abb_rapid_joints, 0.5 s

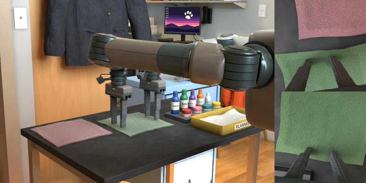R joints 90 11 -100 69 -86 80 -32, 706 -26 784, 0 0 -100, 100 0 0, 52. L joints 95 26 -109 78 98 -74 -40, 705 168 784, -1 0 -100, 100 0 -1, 52. Torso joints 595. Base. Camera -535 1108 1274, 75 -63 -22, -64 -77 1
T_ROB_R: MoveAbsJ [89.7,10.9,-100.4,68.8,-86.5,80.2,-32.3], vmax, fine, tool0;
T_ROB_R: g_MoveTo 52.1;
T_ROB_L: MoveAbsJ [94.9,25.5,-109.4,77.8,98.1,-74.4,-39.7], vmax, fine, tool0;
T_ROB_L: g_MoveTo 52.2;
Set_torso [595.1];
Set_base [0.0,0.0,0.0];

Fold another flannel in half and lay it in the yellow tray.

T_ROB_R: MoveAbsJ [89.2,10.8,-100.6,68.7,-86.9,79.6,-32.3], vmax, fine, tool0;
T_ROB_L: MoveAbsJ [94.2,25.3,-109.4,77.1,97.7,-74.0,-40.0], vmax, fine, tool0;
Set_base [-0.1,0.0,0.0];
